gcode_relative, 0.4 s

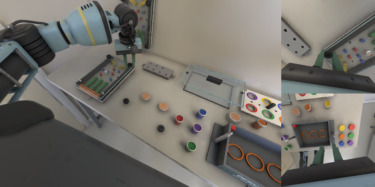R 373 -366 182, 0 0 -100, 0 -100 0, 26. L 611 265 54, 0 0 -100, -52 85 0, 25. Base. Camera 210 30 429, 55 24 -80, 40 -91 0

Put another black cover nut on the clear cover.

T2 G91 G1 X0.2 Y-0.1 Z0.9 A-0.1 B0.0 C-46.9 S15.5
